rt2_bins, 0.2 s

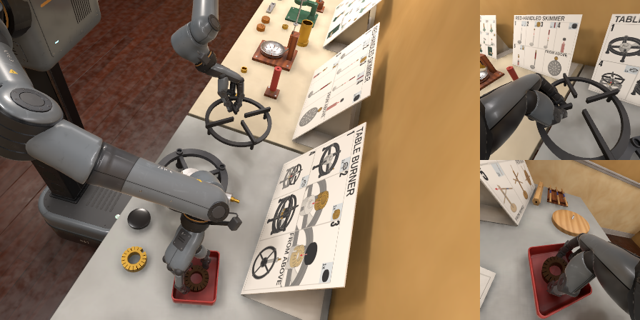R 602 -431 804, 29 -12 -95, -48 -88 -3, 34, tips 17 11 124, 26 78 125, 6 45 63, -14 42 56. L 562 35 917, 30 -44 -85, -76 -64 6, 0, tips 17 -38 123, 24 -56 125, 6 -54 125, -14 -43 56. Camera 676 -657 1571, -5 61 -79, 96 24 12

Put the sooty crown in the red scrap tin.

0 128 128 128 128 128 128 169 126 113 130 129 141 130 128 128 128 128 128 128 128 128 128 128 128 128 255 128 128 128 128 128 128 128 128 128 128 128 128
